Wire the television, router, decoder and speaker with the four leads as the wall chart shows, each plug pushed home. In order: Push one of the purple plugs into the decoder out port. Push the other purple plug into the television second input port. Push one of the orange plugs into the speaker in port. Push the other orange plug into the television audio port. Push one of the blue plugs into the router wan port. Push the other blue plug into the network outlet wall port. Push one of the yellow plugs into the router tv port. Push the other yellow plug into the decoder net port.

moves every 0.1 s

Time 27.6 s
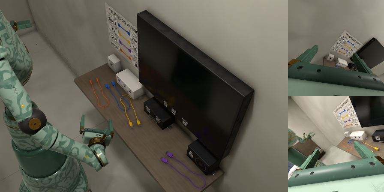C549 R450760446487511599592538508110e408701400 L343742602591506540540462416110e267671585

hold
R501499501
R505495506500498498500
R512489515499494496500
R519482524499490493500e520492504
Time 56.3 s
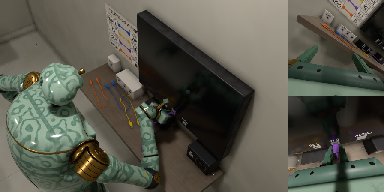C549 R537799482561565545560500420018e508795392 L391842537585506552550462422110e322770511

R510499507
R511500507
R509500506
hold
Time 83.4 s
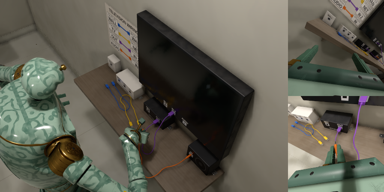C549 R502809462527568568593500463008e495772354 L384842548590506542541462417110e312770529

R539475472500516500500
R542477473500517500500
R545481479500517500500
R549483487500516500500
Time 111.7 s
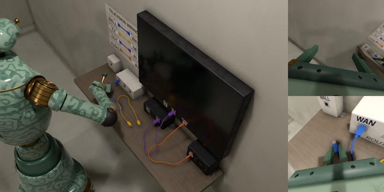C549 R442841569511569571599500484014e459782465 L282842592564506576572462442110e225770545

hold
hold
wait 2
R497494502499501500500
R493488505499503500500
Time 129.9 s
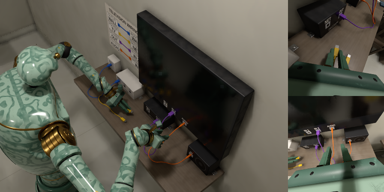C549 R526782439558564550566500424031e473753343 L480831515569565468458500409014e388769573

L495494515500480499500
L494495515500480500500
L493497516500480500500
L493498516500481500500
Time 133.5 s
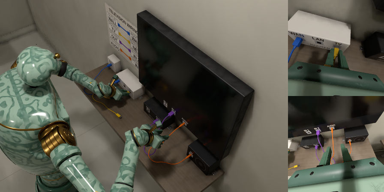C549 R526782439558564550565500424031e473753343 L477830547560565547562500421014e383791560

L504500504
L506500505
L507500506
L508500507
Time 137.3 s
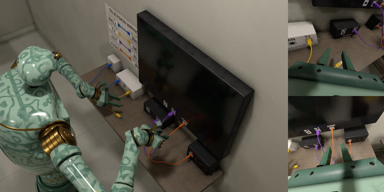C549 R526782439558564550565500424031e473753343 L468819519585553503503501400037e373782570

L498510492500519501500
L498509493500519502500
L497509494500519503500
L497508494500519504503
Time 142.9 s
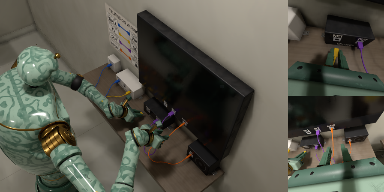C549 R526782439558564550565500424031e473753343 L498829507564565541553500415014e409794535

L510500503500489500500
L508501503500493499500
hold
hold
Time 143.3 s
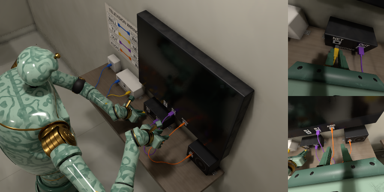C549 R526782439558564550565500424031e473753343 L500829508561564546561500420014e412794529

L500499500
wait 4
L502500504
L505501507
L506501507500499500500
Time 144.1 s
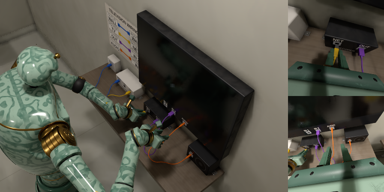C549 R526782439558564550565500424031e473753343 L502830509561564546560500420014e412793530

L505500504
L505499503
L505499504
hold
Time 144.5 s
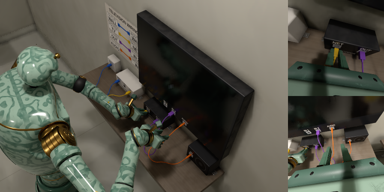C549 R526782439558564550565500424031e473753343 L504830511560565546561500421014e413792530

L502499502
L501499501501500500500
hold
hold
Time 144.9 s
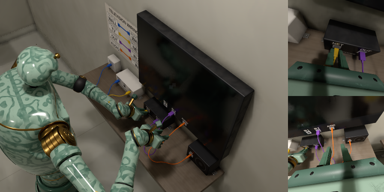C549 R526782439558564550565500424031e473753343 L504830511560565547561500421014e414792530

L503499503
L505499504
L506499505
L507499506
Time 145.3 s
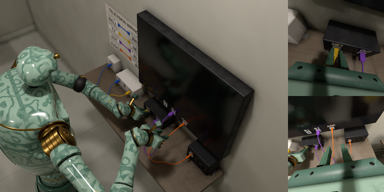C549 R526782439558564550565500424031e473753343 L505830512560565546561500421014e414791530

L508499507
L507499506
L508499507
hold
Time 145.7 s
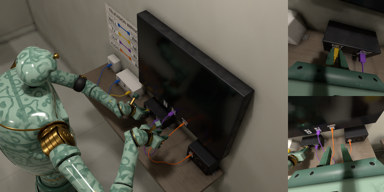C549 R525782439558564550565500424031e473753343 L505830512560566546561501421014e415791530

hold
L507499506
L505499505
L502499503
L501499501
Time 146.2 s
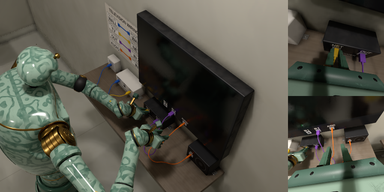C549 R526782439558564550565500424031e473753343 L505830512560565546561500421014e415791530

L499499500
hold
hold
hold
L499499500500500499517
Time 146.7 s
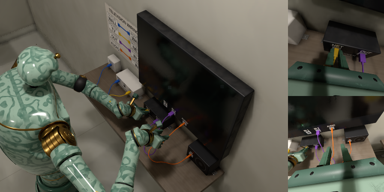C549 R526782439558564550565500424031e473753343 L505830512560565546561500421014e414791530

hold
L499500500500499500500
L500500500
hold
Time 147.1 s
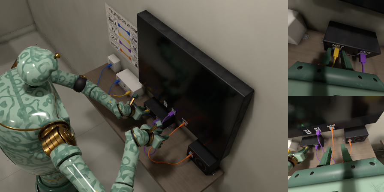C549 R526782439558564550565500424031e473753343 L505830512560565547561500421031e414791530

hold
hold
hold
L496491497500500500503
L491482494500500500504
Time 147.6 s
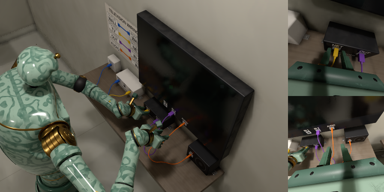C549 R526782439558564550565500424031e473753343 L504827511560565547561500421035e414792530

L486472490
L482465487
L479460483
L476458481500500500504
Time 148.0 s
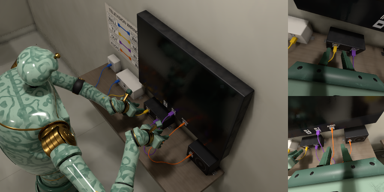C549 R526782439558564550566500424031e473753343 L497813505561565546561500421039e412794528

L473459480
L472462479
L472470479
L473479480
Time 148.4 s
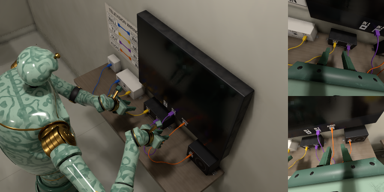C549 R526782439558564550565500424031e473753343 L485799497561565546561500420039e409800517

L478491484
L485500488
L492503494
L497502498
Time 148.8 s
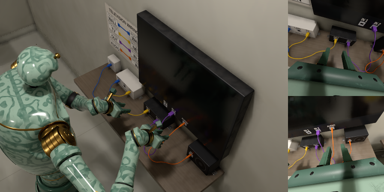C549 R526782439558564550565500424031e473753343 L480799493560565547561500421039e405803510

hold
hold
hold
hold
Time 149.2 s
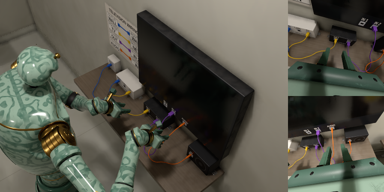C549 R526782439558564550565500424031e473753343 L480799493560565547561500421039e405803510

hold
hold
hold
hold
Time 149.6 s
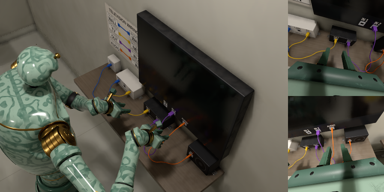C549 R526782439558564550565500424031e473753343 L480799493560565547561500421039e405803510

done
